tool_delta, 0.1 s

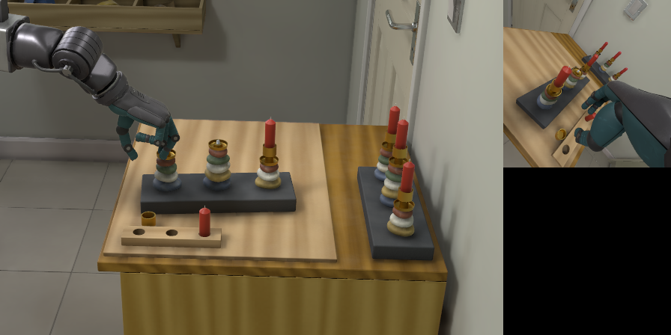R -168 699 1335, 0 100 1, 97 0 24, 37, tips 15 21 122, 24 74 123, 6 73 123, -8 31 75, -18 31 67. Base. Camera 1667, 1 48 88, 100 -3 0

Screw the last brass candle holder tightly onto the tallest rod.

R492495552500499502500t500500500i500499500m500500500r500500502l500500501 B500500500
